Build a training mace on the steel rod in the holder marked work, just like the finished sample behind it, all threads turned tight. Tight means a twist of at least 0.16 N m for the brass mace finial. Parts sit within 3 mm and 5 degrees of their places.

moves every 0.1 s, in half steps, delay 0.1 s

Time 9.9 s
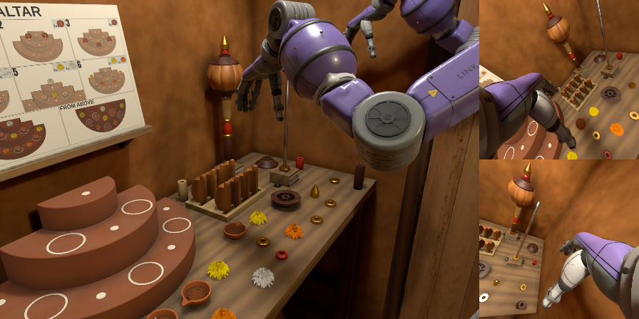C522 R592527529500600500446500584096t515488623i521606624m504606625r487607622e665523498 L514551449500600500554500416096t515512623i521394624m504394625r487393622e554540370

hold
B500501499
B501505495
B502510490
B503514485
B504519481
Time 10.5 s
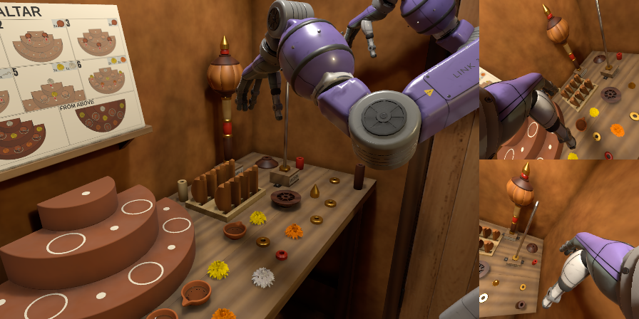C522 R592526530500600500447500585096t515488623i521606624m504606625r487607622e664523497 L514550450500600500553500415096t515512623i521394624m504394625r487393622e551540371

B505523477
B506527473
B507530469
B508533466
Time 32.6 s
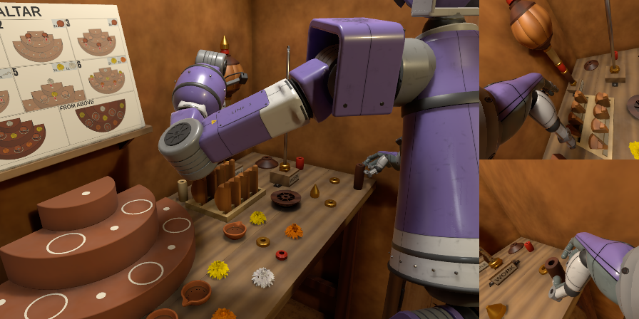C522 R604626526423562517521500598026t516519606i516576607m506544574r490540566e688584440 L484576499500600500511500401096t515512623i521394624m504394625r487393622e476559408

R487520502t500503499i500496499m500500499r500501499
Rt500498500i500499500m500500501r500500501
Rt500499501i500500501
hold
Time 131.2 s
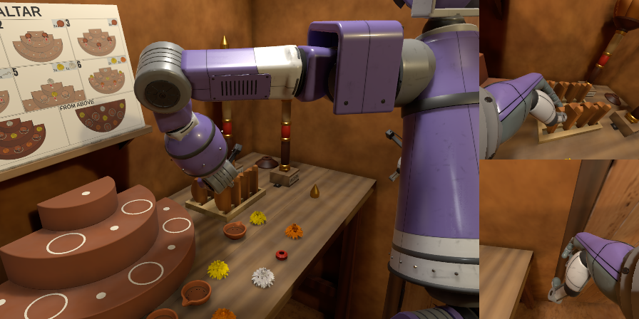C522 R629624510474591531577500564030t516516607i516578608m506543574r490540566e693568459 L490613482545564562581500441003t515467624i516442626m506456574r490460566e468523401

Lt502482494i503516494m500500497r500500497
Lt502484495m500500497r500500497
Lm500500497
Lm500500497r500500497
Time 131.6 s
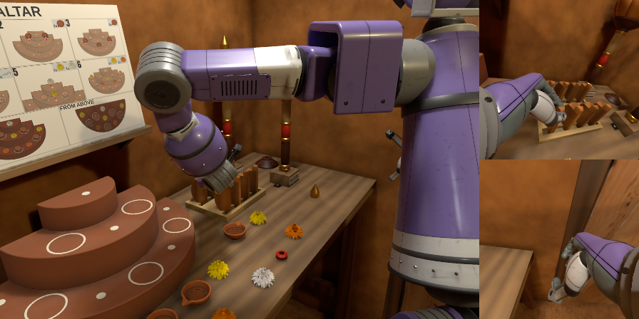C522 R629624510474591531577500564030t516516607i516578608m506543574r490540566e693568459 L490613482545564562581500441002t515466624i517442626m506456569r490460561e468524401

hold
L500490500m500500497r500499497
L500472500
L500450500m500500497r500499498
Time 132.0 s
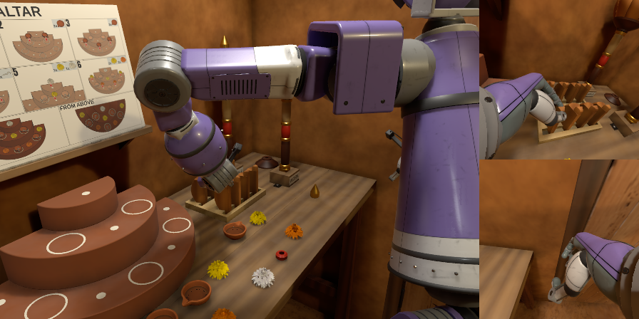C522 R629624510474591531577500564030t516516607i516578608m506543574r490540566e693568459 L490611482545564562581500441002t515466624i517442626m506456566r490459558e468521401

L500430500
L500420500
L503416500500502500500m500499499r500499499
L504412504500506500500
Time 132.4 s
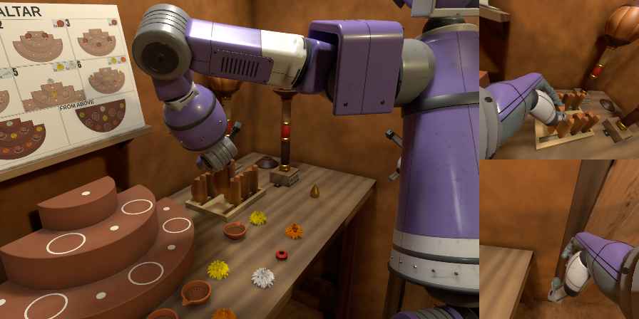C522 R629624510474591531577500563030t516516607i516578608m506543574r490540566e693568459 L490597482545564562581500441002t515466624i517442626m507456564r490458557e470509401

L507406510500510500500
L516402518501516499500
L526400527501526499500
L526416527500528497500
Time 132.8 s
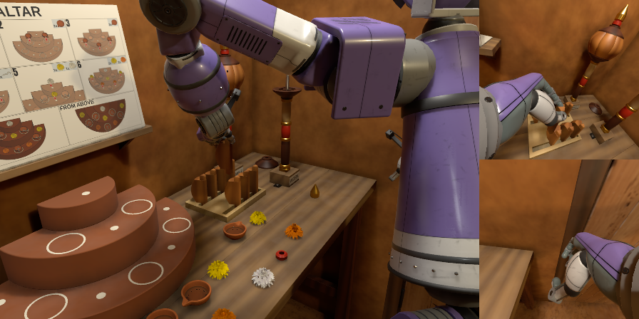C522 R629624510474591531577500563030t516516607i516578608m506543574r490540566e693568459 L493577485551564558575500434002t515466624i517442626m507455563r490457556e476491398

L518440519500522497500
L512458514501518499500
L510466512501516499500t503484495r500499500
L510464512501514499500
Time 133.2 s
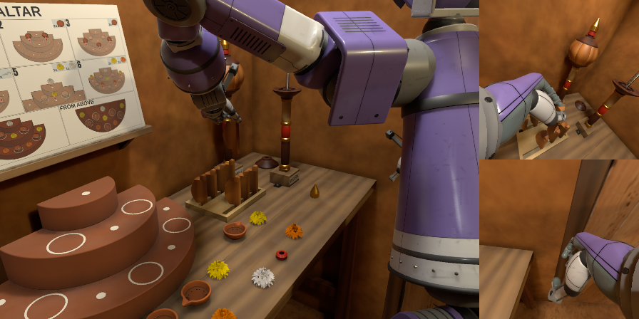C522 R629624510474591531577500564030t516516607i516578608m506543574r490540566e693568459 L497565488560563549564499423002t515466624i517442626m507455563r490457556e479488390

L510462512500514500500
L510462512500516500500
L512458514501518499500
L513456515500518497500
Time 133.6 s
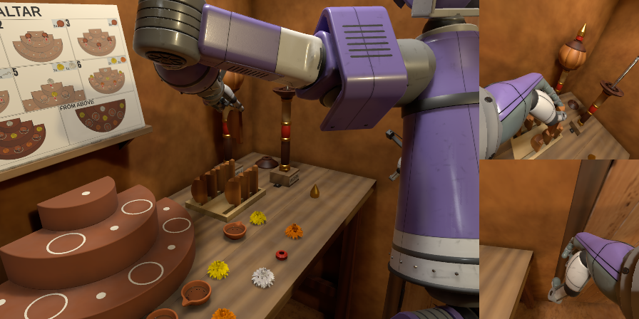C522 R629624510474591531577500564030t516516607i516578608m506543574r490540566e693568459 L499557491566563542555498417002t516465624i517442626m507455563r490456556e476503379

L513456515499518499500
L513442518500524497500
L513426518500532497500
L513416518500538497500
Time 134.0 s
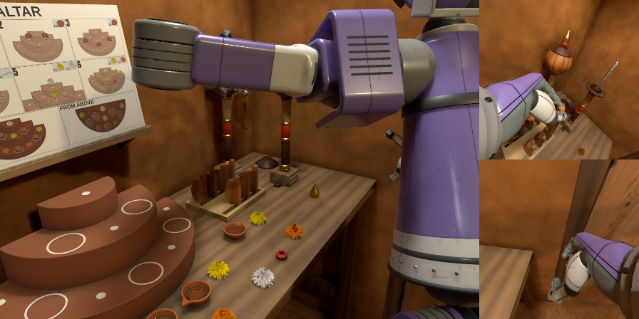C522 R629624510474591531577500564030t516516607i516578608m506543574r490540566e693568459 L503543494573562528538497408002t516465624i517442626m506455563r490456556e472514383

L512414519498538496500
L518416528500534494500
L528420537498526496500
L543434554497510494500
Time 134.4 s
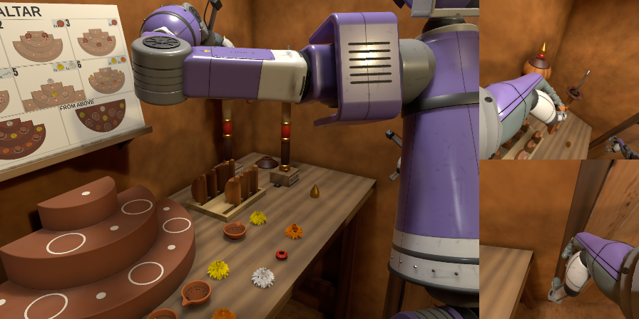C522 R629624510474591531577500563030t516516607i516578608m506543574r490540566e693568459 L506528498579560511516496401002t516465624i517442626m506455563r490456556e469519394

L555448570497494494500
L559468577497480494500
L554482577498472496500
L538496571500466494500
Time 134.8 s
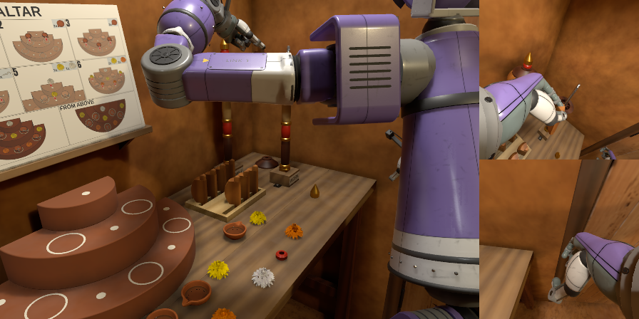C522 R629624510474591531577500563030t516516607i516578608m506543574r490540566e693568459 L518518514581557516525492403002t516465624i517442626m507455563r490456556e469525419

L523506566501462496500
L512510560500460497500
L506514558500460497500
L503514558501460496500e511500538
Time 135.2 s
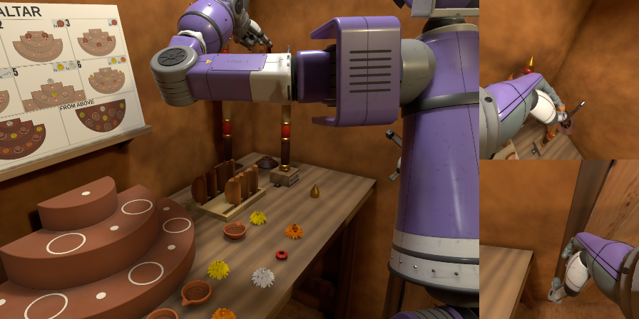C522 R629624510474591531577500563030t516516607i516578608m506543574r490540566e693568459 L522519527576555534546490412002t516465624i517442626m507455563r490456556e470527426

L503516558501460496500e514500543
L503514558501460499500e517502549
L503518555501460499500
L512518549500464497500t503484494
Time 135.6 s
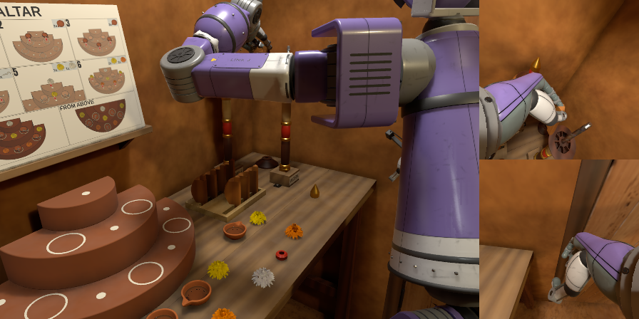C522 R629624510474591531577500563030t516516607i516578608m506543574r490540566e693568459 L522522540565554554569489428002t516465624i517442626m507455563r490456556e473527435

L524522536500472497500
L533520520501482499500
L537518504
L524512498
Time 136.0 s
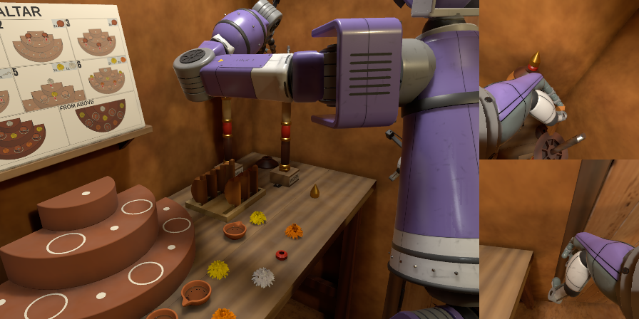C522 R629624510474591531577500563030t516516607i516578608m506543574r490540566e693568459 L527525547555552565580488441002t516465624i517442626m506455563r490456556e478529445

L510506498
hold
hold
hold
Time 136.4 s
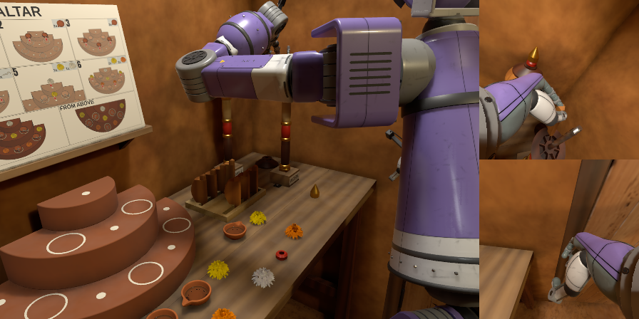C522 R629624510474591531577500564030t516516607i516578608m506543574r490540566e693568459 L529527546555552565580488441002t517465624i517442626m507455563r490456556e479530447

L506506497497496500500
L510512495493494499500
L510512498
L503508500
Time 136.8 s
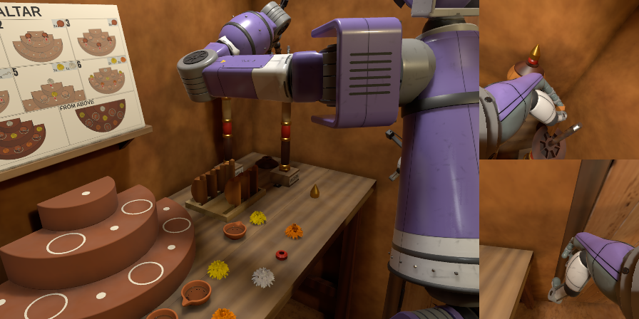C522 R629624510474591531577500563030t516516607i516578608m506543574r490540566e693568459 L530528546554554565582486444002t517465624i517442626m506455563r490456556e480530448

L496506499
L493506496
L491506495
L490506496
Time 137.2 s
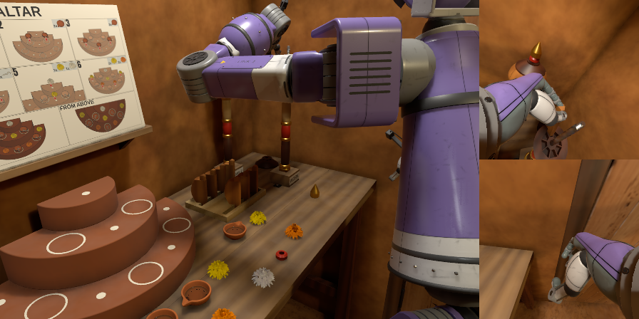C522 R629624510474591531577500564030t516516607i516578608m506543574r490540566e693568459 L530530546554554565582486444002t517465624i517442626m507455563r490456556e480530447

L494506497
L500506500
hold
hold
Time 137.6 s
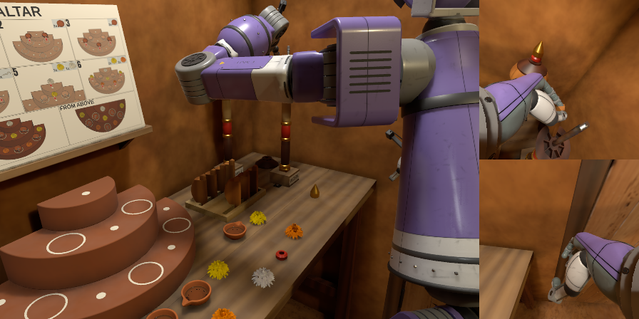C522 R629624510474591531577500564030t516516607i516578608m506543574r490540566e693568459 L529531545554554565582486444002t517465624i517442626m507455563r490456556e479531446

hold
L510500504497500506500
L517498508493500513500
L522498512491504516500
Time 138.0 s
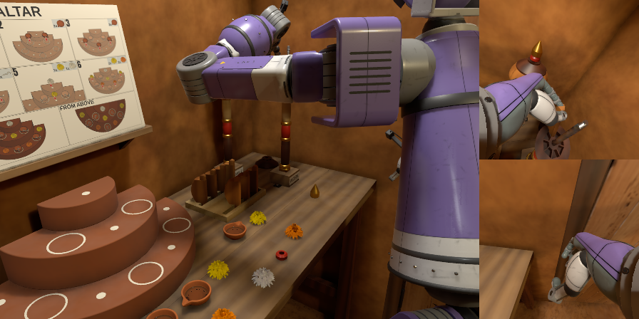C522 R629624510474591531577500564030t516516607i516578608m506543574r490540566e693568459 L530531546552556564582488444002t517465624i517442626m507455563r490456556e480531447

L520496513492510514500
L513500512495520509500e504488507
L506500511496530504500
L502500510499536501500
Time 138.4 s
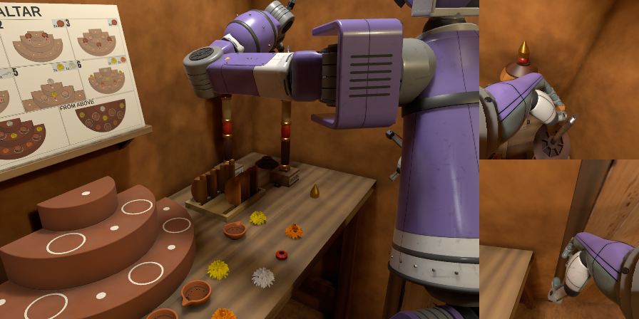C522 R629624510474591531577500563030t516516607i516578608m506543574r490540566e693568459 L534531548553564556577492436002t517465624i517442626m506455563r490456556e483528452

L503498511501538499500
L503498511501536499500
L505500510500536500500
L507500510500536500500
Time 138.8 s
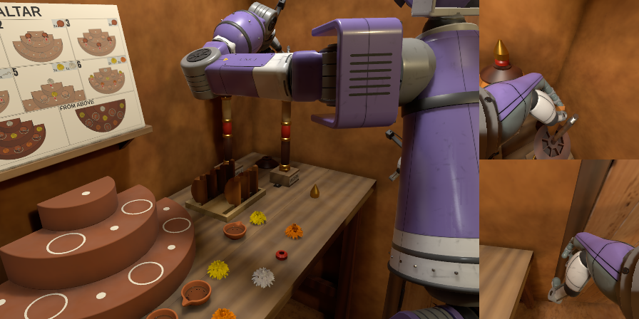C522 R629624510474591531577500564030t516516607i516578608m506543574r490540566e693568458 L535531550567564537554491416002t517465624i517442626m507455563r490456556e482529451

L507500510500538500500
L507500510500536500500
L507498510501536499500
L507498507501532499500
